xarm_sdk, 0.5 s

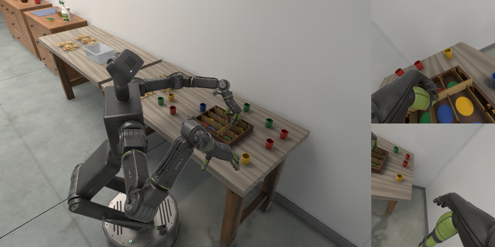R 349 -431 292, 0 0 -100, 100 0 0, 96, tips 15 -12 123, 21 106 124, 4 106 125, -13 107 122, -28 104 102. L 599 60 82, -18 -19 -97, -55 83 -6, 0, tips 15 -40 124, 24 -53 125, 6 -53 125, -10 -43 56, -22 -42 51. Base. Camera 88 -1054 1012, 17 77 -62, 98 -22 0
right.set_servo_cartesian([349.4, -431.2, 291.7, -179.9, -0.1, 90.0])
right.set_gripper_position(850)
right.move_thumb(14.9, -12.0, 123.1)
right.move_index(21.1, 105.6, 124.2)
right.move_middle(3.9, 106.3, 125.3)
right.move_ring(-12.5, 106.7, 121.6)
right.move_little(-28.1, 104.4, 102.2)
left.set_servo_cartesian([598.7, 60.1, 82.1, -176.2, -14.7, -147.7])
left.set_gripper_position(0)
left.move_thumb(15.0, -40.3, 123.9)
left.move_index(23.8, -52.6, 125.3)
left.move_middle(6.0, -53.3, 125.2)
left.move_ring(-9.7, -43.1, 55.7)
left.move_little(-21.9, -41.7, 50.7)
base.move(0.0, 0.0, 0.0)

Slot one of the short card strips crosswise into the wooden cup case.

right.set_servo_cartesian([349.4, -431.4, 291.5, -179.9, -0.1, 90.0])
left.set_servo_cartesian([601.2, 60.7, 55.3, -176.4, -17.0, -148.0])
left.move_thumb(19.8, -57.3, 117.0)
left.move_index(21.6, -43.7, 122.0)
left.move_middle(5.4, -45.7, 121.8)
left.move_ring(-9.8, -43.4, 55.6)
left.move_little(-21.4, -41.3, 51.6)
